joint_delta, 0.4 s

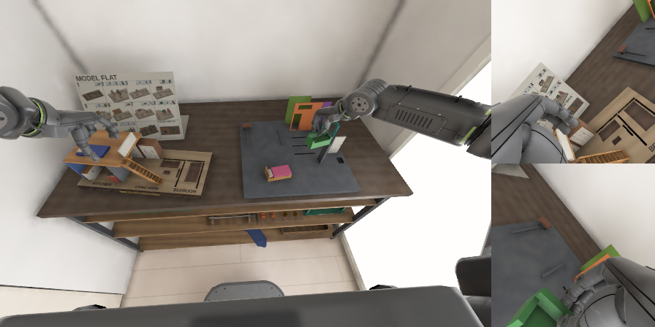R joints 94 59 -104 92 82 -46 20, 589 -284 207, -6 1 -100, 95 31 -5, 4, tips 13 30 104, 20 47 105, 5 46 106, -8 35 47, -18 36 43. L joints 113 86 -99 129 79 -69 35, 441 311 329, 0 0 -100, -99 17 0, 60, tips 13 -3 105, 20 -75 105, 5 -75 105, -8 -33 56, -18 -33 50. Torso joints 756. Base. Camera 128 -4 639, 61 -3 -79, -6 -100 0

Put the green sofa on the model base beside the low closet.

R513396480504336407882496t502519492i498492497m499490496r499501500l500500500 L503499502499504497498501t500500500i500500500m500501500r500500500l500500501 T497 B500500500
